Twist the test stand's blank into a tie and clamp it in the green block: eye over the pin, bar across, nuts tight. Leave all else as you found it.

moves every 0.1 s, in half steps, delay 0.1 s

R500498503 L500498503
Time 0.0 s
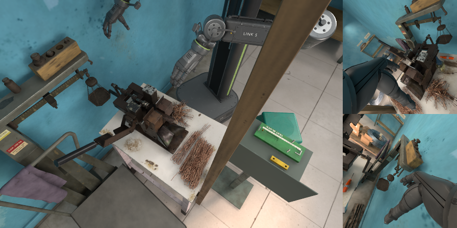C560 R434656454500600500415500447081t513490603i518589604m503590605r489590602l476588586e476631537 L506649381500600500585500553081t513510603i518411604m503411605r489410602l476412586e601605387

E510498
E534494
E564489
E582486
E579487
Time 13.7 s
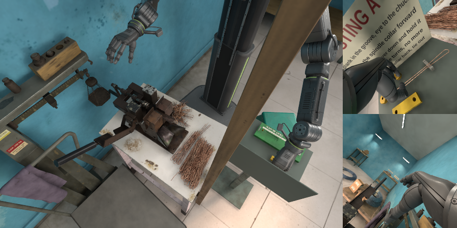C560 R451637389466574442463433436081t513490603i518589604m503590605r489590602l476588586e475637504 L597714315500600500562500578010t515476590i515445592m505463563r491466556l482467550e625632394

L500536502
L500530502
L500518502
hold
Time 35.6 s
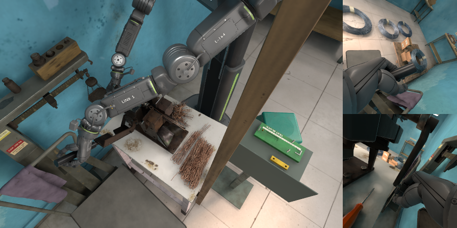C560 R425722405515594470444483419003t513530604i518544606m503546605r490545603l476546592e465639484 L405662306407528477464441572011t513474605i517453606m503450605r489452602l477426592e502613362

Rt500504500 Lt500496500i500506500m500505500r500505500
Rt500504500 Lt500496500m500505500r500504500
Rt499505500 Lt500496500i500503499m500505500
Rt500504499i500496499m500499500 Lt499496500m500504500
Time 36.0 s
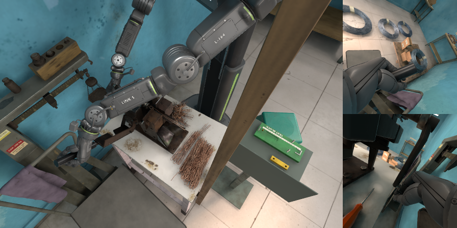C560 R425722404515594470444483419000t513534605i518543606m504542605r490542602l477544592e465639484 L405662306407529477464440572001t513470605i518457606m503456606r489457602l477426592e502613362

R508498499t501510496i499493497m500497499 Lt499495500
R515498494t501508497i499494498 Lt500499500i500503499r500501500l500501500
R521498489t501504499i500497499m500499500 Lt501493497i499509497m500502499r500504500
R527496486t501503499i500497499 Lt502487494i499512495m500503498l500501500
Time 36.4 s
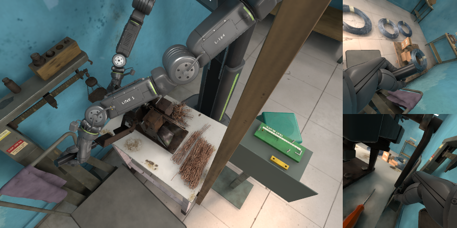C560 R427722403515594470444483419000t512535604i518543606m503541605r490542602l477544592e465639484 L405662306407528477464440572000t513467605i518457606m503458605r489459602l477427592e502613362

R530496483i500494498m500498500r500497500l500498500 Lt502484493i499513495m501504498l500501500
R533496481i499497499m500499499r500500499l500499500e494496496 Li499512495l500501500
R536496478m500500499r500501500l500500499e499500494 Li497512495l500501500
R543498473t501504499i500499500e512506488 Lm500503498l501501500
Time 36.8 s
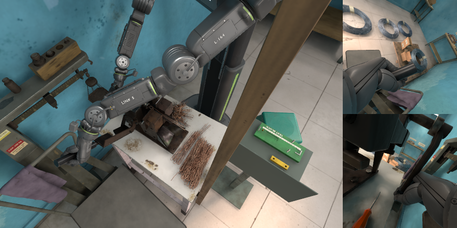C560 R431722401516594469443483419000t512534604i517542605m503541605r490541602l477543592e464639485 L405663306407529477464441572000t513463602i522459605m504460605r489462602l476428592e502613362

R542500471i500498499r500501500l500501500 Lt502489496l501501500
R536500473
R528502479m500499500 Ll500501500
R523502482t501504498 Li496513494
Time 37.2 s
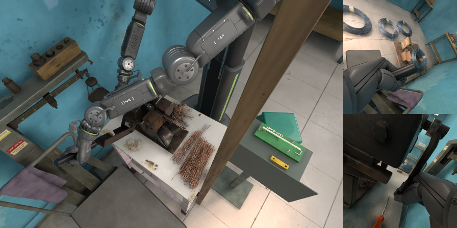C560 R436722398517593469443483420000t512534605i518541605m503541605r490542602l476544592e467640484 L405663306407529478464440572000t513463603i520459605m504460604r489462602l477430592e503613362

R516502487503500507500 Lt503489496l500501500
Lt504489496l500501500
Rt501504499
Li498514494l500501500
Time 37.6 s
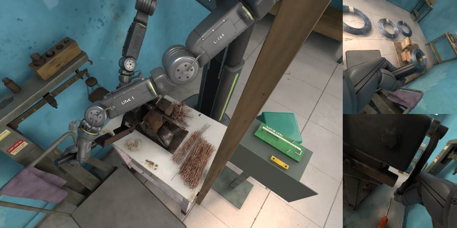C560 R437721397518593468442484420000t512533604i518540605m503541605r490542602l477544592e468641485 L405662306407529478464441572000t512463603i518458605m504460604r489462602l476431592e503614362

hold
Ri501500500
R502502490507498512500t500503498i500502500m500501500r500501500l500501500 L507482510497498503500t505486494i498517492m500504498l501501500
R491504500512498512500t500499499i501507501m500505500r500504500l500504500 L512468517492500508500t505485493
R480504509517498514500t500494500i501511502m500506500r500507500l500507500 L517448525486502513500
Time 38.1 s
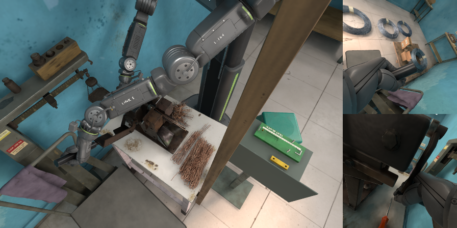C560 R437722397518593468442484420000t512533604i518540605m503541605r490543602l477544592e469641484 L405662306407529478465441573000t512463603i518458605m503460604r489462602l477432592e505616362

R470504517519500514500t500493500i501511501m500510500r500507500l500508500 L525428537480506515500l500501500
R465504526521502513500i500510501r500506500 L532414549473508518500e574566501
R463504531519502509500i500508500l500504500 L541402561468510521500e582566499
R463504531518502507500t501499501i499502499 L549400573464512522500l500501500e586562502
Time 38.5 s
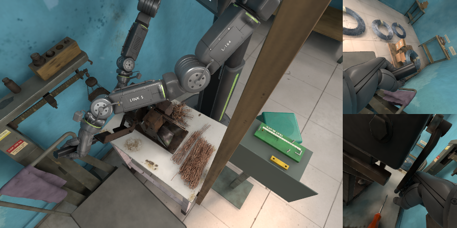C560 R432722400513597477443488419012t512526604i518551607m503551605r490551602l477553592e471642483 L408651311404519479472447580000t512463603i517458605m503460604r489462602l477433592e517627362

R463502529517502508500 L555400581460514524500t506486494e585556509
R471500523514500507500t501505501i499490499m500496501r500496500l500494500 L560408587460516524500l500501500e583548510
R481498517t500506500i500493500l500494500 L562416593462522523500l500501500e583542505
Rt500506499i500493499m500495500r500496500l501494500 L564426597463526520500
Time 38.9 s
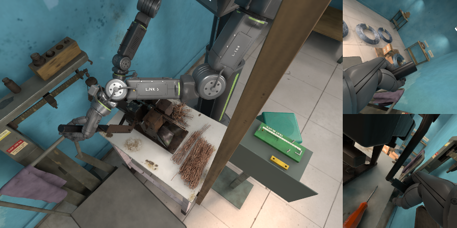C560 R426723405509599486443494418009t513528605i517548606m503550605r490550602l476551592e470641483 L416635323401503485485463592000t512463603i517458605m503461604r489462602l477434592e531635362

Rt500506499i500495499m500494499r500496500l501494500 L564438598463530516500l500501500e584538518
Rt500505500m500494500r500496500 L565448600462532512500l500501500e581538537
Rr500495500 L567456600461532510500i498517492e580536548
Rt500502500m501500500 L567464600460530509500l500501500e579532551
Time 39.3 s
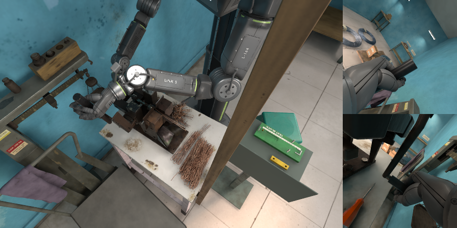C560 R426723405509599487443494418000t512534605i518543606m503543605r490545602l477544592e470642483 L426625339400494503504482598000t512463603i517459605m503461604r489462602l477435592e544641366

Rt501507498i500495499m500498499 L568472597457528508500l500501500e578526554
Rt502515494i499491497m500496498 L567480595457526506500t507485493m501504498e578520545
Rt502515494i499490496m500495498 L567488593456526504500i497516492l500501500e577512532
Rt501504498i499496498m500499499 L566496591456526504500l501501500e578506523
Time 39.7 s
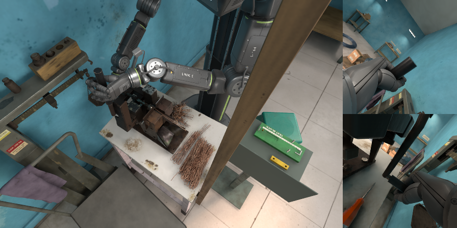C560 R426723406509599487443494418000t512537604i518543606m503542605r490542602l477544592e470641482 L436621356402494520520505598000t512463603i518460605m504460604r489462602l476436592e557645373

Rt501502499i500497499m500499500 L564502588456526504500l501502500e575502522
L563510584456524504500e571502528
L561516580455524502500l500501500e567500539
L560522579452522501500l500501500
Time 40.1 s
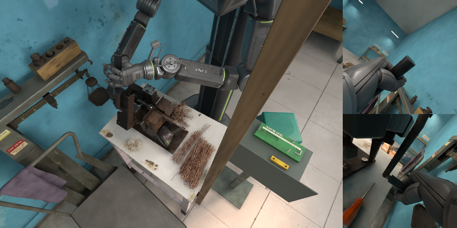C560 R425723405509599487443494418000t512536604i518543606m503541605r490542602l477544592e470641482 L446622371406499535533529590000t512463603i518461605m504460604r489462602l477438592e569645377

L559526575452520499500e555502607
L557534571452518499500e546498626
L555538568454516498500t508485493l500501500
L555542566452514499500e541486589
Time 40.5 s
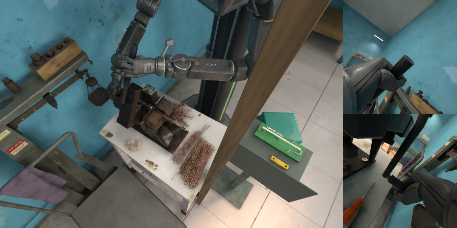C560 R426723406509599487443494418000t512536604i518543606m503541605r490542602l477544592e470641482 L455627384411511544543551574000t512463603i518461604m504460604r489462602l477439592e577645396

L552544560452512499500e542484556
L548548555452512499500i497516492l500501500e544484522
L546550552451516497500e544486490
L545554548451518497500e545488468
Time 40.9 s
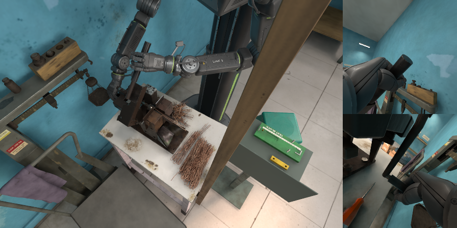C560 R425723406509599487443494418000t512536604i518543606m503541605r490542602l477544592e470641482 L462636395414524546548568555000t512463603i518461604m504460604r489462602l477440592e584642403

L543556544453518497500l500501500e541490454
L542558541452516495500t509484493e537490454
L538560538452514495500e531490467
L537562536451514493500l500501500e527490477
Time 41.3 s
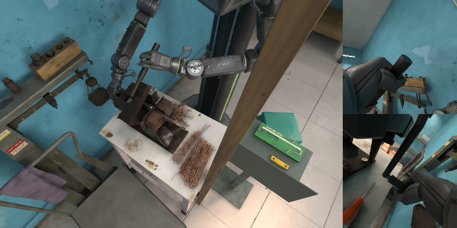C560 R425723406509599487443494418000t512536604i518543606m503541605r490542602l477544592e470641482 L469646403419539545554579529000t512463603i518461604m504461604r489462602l477440592e590641398

L536564532451512493500e523490488
L534566529450510495500t505491497i498508496m500502499e519492498
L532572528451508497500t500499500i500499500m500499500l500499500e514492512
L531576526450506500500t500501500r500499500l500498500e510494518
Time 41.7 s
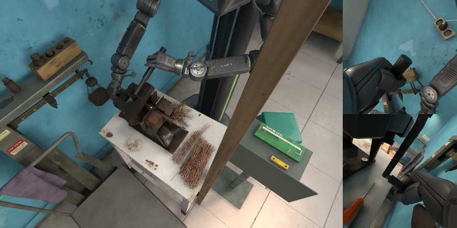C560 R425723406509599487443494418000t512536604i518543606m503541605r490542602l477544592e470642482 L474658409423553537558582503000t512464603i516459605m504461604r489462602l477441592e593639398

L527582523449504503500t500501500i502501500m500498500r500498500l500497500e505494515
L524580520451502502500t500502500i501500500m500498500r500497500l500497500e502498510
L520574515455502502500t500502499i500499500m500497500r500496500l500497500e499500507
L514564512464500502500t500509500i501489500m500490501r500490500l500492500e496502506
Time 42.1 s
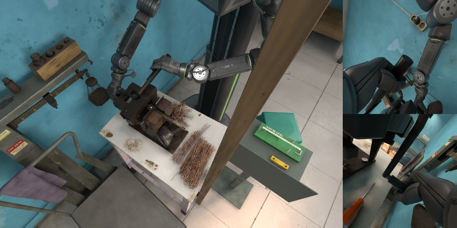C560 R426723405509599487443494418000t512536604i518543606m503541605r490542602l477544592e470641482 L478672412423560522556580479000t512469604i518459605m504458604r489459602l477438592e593639402

L512554508471500504500t500514500i500482501m500487501r500487500l500491500e492502506
L509548507478500505500t500513501i500482499r500490500l501494500e490504507
L506538504483500507500t500505501i499488498m499493500r500492500l500498500e488504507
L505530502489500505500t500498501i499495498r500495500l500501500e490504507
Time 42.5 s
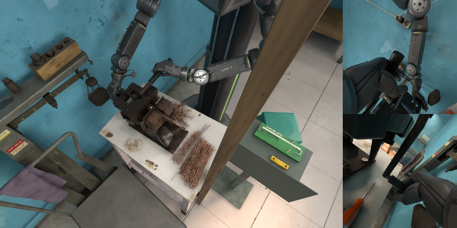C560 R426723405508599487443494418000t512536604i518543606m503541605r490542602l477544592e470641482 L479680413422561513554577466026t512481604i518440605m504446605r489447602l477429592e591639403

L503522503493500503500t501497500r500496500l500503500e492504506
Li499502500l500503500e494502507
Li500503500l500503500
Li500505500
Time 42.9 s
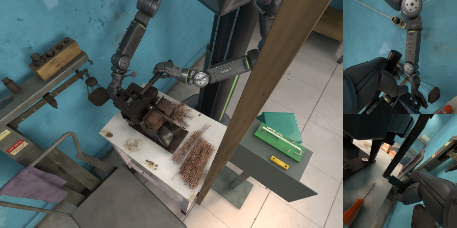C560 R426723405508599487443494418000t512536604i518543606m503541605r490542602l477544592e470641482 L480682413421560511553576464026t513479604i517437604m503443605r489442602l477432592e591640402

Li500506500
Li500506500
Li500506501
R502498499
R501498497 Li501506500
Li501506500
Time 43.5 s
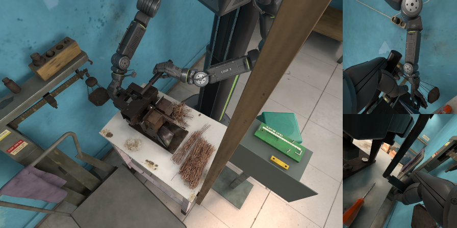C560 R426723405508599487443494418000t512536604i518543606m503541605r490542602l477544592e470641482 L480682414421561511554576464024t513478604i517441605m503443605r489442602l477433592e591640402

hold
Li500506499
Li500506499
hold
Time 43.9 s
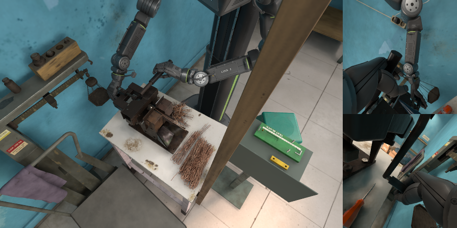C560 R426723405508599487443494418000t512536604i518543606m503541605r490542602l477544592e470641482 L479682414421561511554576464023t513478604i518443605m503443605r489442602l477433592e591640402

hold
Re515506494
Re529512487
Re541516480
Rl500498500e543516475
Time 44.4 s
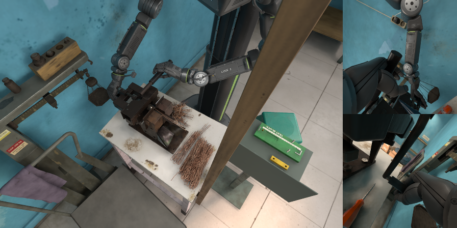C560 R426723405509599487443494418000t512536604i518543606m503541605r490542602l477544592e473643480 L479682414421561511554576464023t513478604i518443605m503443605r489442602l477433592e591640402

Ri499496499r500497500l500499500
Ri499497499r500500501l500501500
Rr500501500l500501500
hold
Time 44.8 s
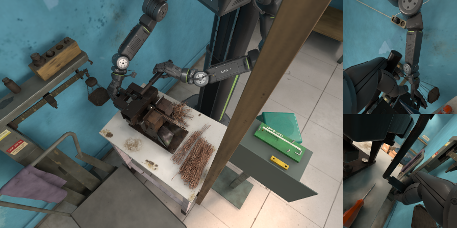C560 R426723405509599487443494418000t512535604i518542606m503541605r490542602l477544592e477644478 L479682414421561511554576464023t513478604i518443605m503443605r489442602l477433592e591640402

hold
R493500488497502499500
R484500472492502497500i500498499
R471498454486500497500i500496499r500497500l500499500
R460488437482498499500r500496500l500496500
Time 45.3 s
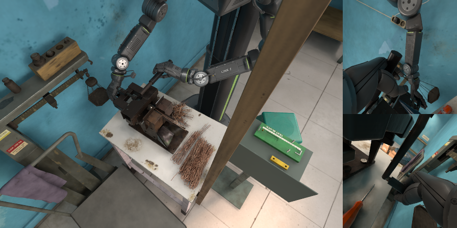C560 R424723403509598485443493418000t512534604i518541605m503541605r489542602l477543592e474643475 L479682414421561511554576464023t513478604i518443605m503443605r489442602l477433592e591640402

R446472421476498504500t501505498i500498499
R437452410472498506500r500498500
R436430408469500509500 Ll500501500
R438412413471500513500
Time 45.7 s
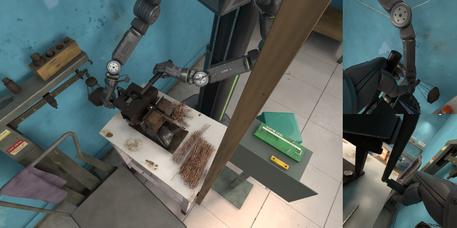C560 R416719390508595471444481419000t512534604i518541605m503541605r489539602l477540592e466638462 L479682414421561511554576464023t513478604i518443605m503443605r489442602l477433592e591640402

R449396428472500516500
R461386445476500519500
R475376467478502520500e514520546
R487372486484504522500t501506499e516522567
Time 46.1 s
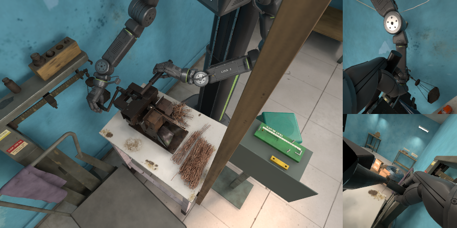C560 R407702378500590457447463424000t512533604i518541605m503541605r489538602l477540592e465637462 L479682414421561511554576464023t513478604i518443605m503443605r489442602l477434592e591640402

R504370505488506523500e530528574
R517374523494506522500i499497499e543528573
R531376546500508520500t502514495i499493497m501498498e556530574
R541388565505510517500t503521491i498486494m501496497e558526578
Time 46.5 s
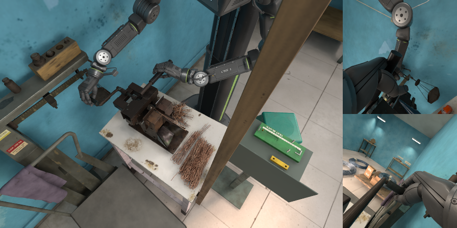C560 R407682378487586451450452428000t512533605i518544606m503541605r489538602l477540592e471642474 L479682414421561511554576464023t513478604i518443605m503443605r489442602l477434592e591639402

R554406584512512517500t503522490i498481492m501495497e565522581
R562430597517512514500t502519492i497482493r501495498e575518577
R571458609524512509500t501517493i495480492r502493497e585514575
R574484616528510505500t500514494e586508574
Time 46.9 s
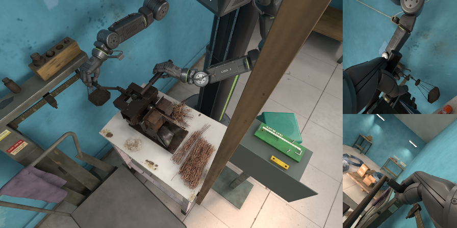C560 R415665390476588458450452428000t514540603i518548607m504539604r489539602l477540592e483645486 L479682413421561511554576464023t513478604i518443605m503443605r489442602l477434592e591639403

R574512616530508500500 Li499504499
R573530612532506497500i496478489r500501500
R569552605533506495500t500512494i496480490
R566568598534504492500t502517492i497485494 Li500503500
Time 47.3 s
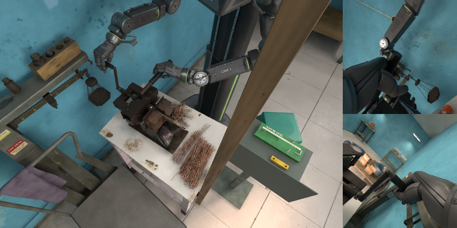C560 R426666409473593474446464424000t513540603i519543606m504539604r491535600l477540592e496645498 L479682414421561511554576464023t513478604i517444605m503443605r489442602l477434592e591640402

R560596583533502486500
R551608572530500483500
R538618553526498480500 Li501504500
R527622536522498480500i498483493
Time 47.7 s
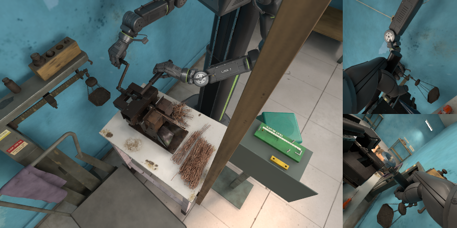C560 R436681423480598492443482420000t513541603i518545606m504539604r490536601l477540592e503643505 L479682414421561511554576464023t513478604i517442605m503443605r489442602l477434592e591640402

R515626515516498478500
R503628497509498476500t501508496i499490496m499499500r499503501l500501500
R486622473503500477500t500499500i499496499m499502501r499506501l500504500
R475614457497500477500t499499499i499495498m499501501r499502501l500501500
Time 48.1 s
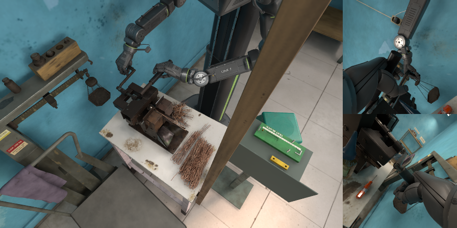C560 R439702426493600501443497418000t512540603i519543606m504539604r490537601l477540592e498644501 L480682414421561511554576464023t513478604i518442606m503443605r489442602l477434592e591640402

R456596434491500480500i499496499r500501500l500499500 Li500505499
R443580414487500480500t500502499
R428558394483500481500t500503499
R428542389479500483500
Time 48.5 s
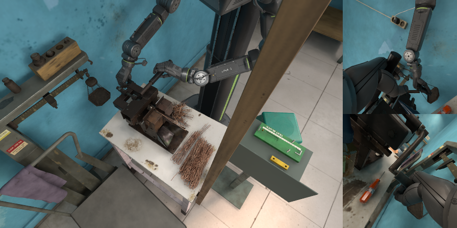C560 R433719417504600494443497418000t512537603i519542605m503539604r490539602l477540592e484645488 L480682414422561511554576464023t513478604i518443605m503443605r489442602l477434592e591640402

R427516388474498490500t499502499i500497499
R426494388472498495500r500501500
R423470392470500502500i500498499
R422448396469500505500m499502501 Ll500502500
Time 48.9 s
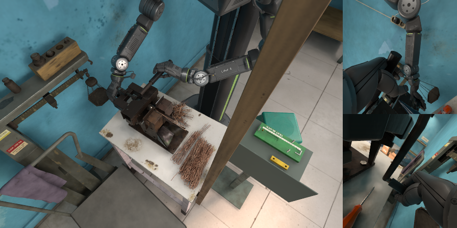C560 R422723398510597479444488418000t512536603i519541605m503539604r490540601l477540592e468640470 L480682414421561511554576464023t513478604i518444605m503443605r489442602l477434592e591640402

R431428406469500509500 Li500503499l500503500
R442412416469500514500 Ll500504500
R453396431473500518500t500503499r500501500
R463384449476500519500t502512496i499496498m501498499r500499500
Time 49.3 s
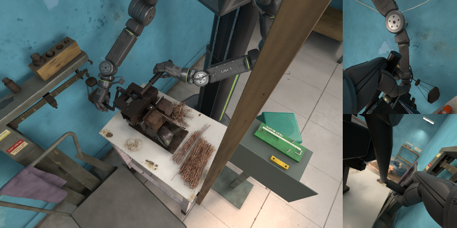C560 R411711382505592462445471422000t511534603i519540605m502540605r490540602l477540592e463636460 L480682414421561511554576464022t513478604i518444605m503443605r489442602l477437592e591639403

R476372469481502521500t503520492i498491496m501496498 Li500502500l500502500
R491366489484504522500t504523490i498490495m501495497e515522570
R508368509490504522500r500498499e542532571 Ll500502500
R522372532494506520500t504519492i497489495e567538560 Li500502500l500502500
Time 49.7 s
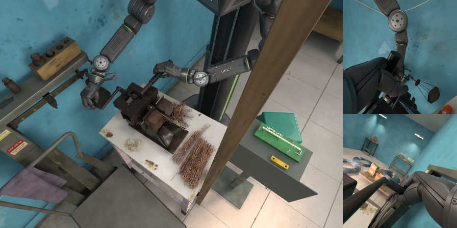C560 R406691376493588452448456426000t510538602i516540605m502540605r490539602l477540592e465639469 L479682414421561511554576463023t513478604i518443605m503443605r489442602l477438592e591639403

R534384553502510521500i502486494e575536563 Ll500502500
R544398572508512518500e573530573
R555416587513512516500e577526573
R558436595517512514500e574518575 Li499503500l500502500
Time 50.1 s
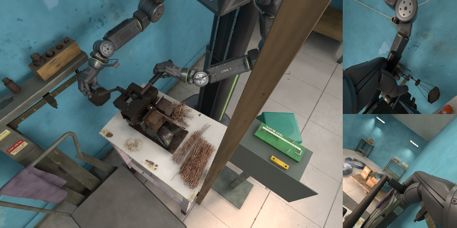C560 R410671383481587454450451428000t511539603i517542606m502540605r490538601l477540592e477644480 L480682414421561510554576463023t513478604i518443605m503443605r489442602l477438592e591639403

R546462576t504516493i499483492e553510558
R527486547509506505500i499485493m502494497e528504536
Ri499484492 Li500504500
Rt504516493i498485493 L501510497
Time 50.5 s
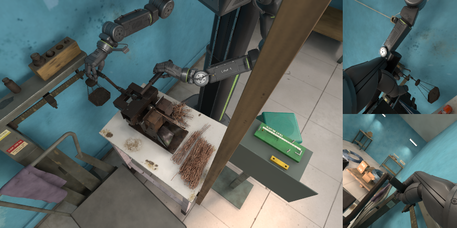C560 R417664394475588460449453428000t511540603i518541605m503541605r490538601l477540592e484645486 L480682414421561511554576463023t513478604i517442606m503443605r489442602l477438592e591640402

hold
hold
R526502539509502500500
R550502574519506503500 Li501505499
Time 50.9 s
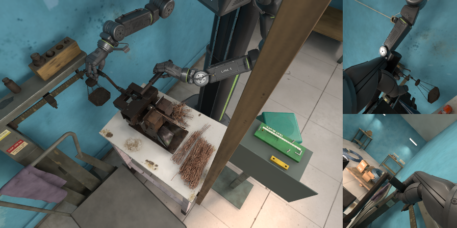C560 R417664394475588461449453428000t511540603i519541605m504541605r490538601l477540592e485646487 L480682414421561511554576463023t513478604i517442606m503443605r489442602l477439592e591639402

R569514603529506501500
R575532612532506497500
R570552607534504494500i497486493
R564570597533504490500
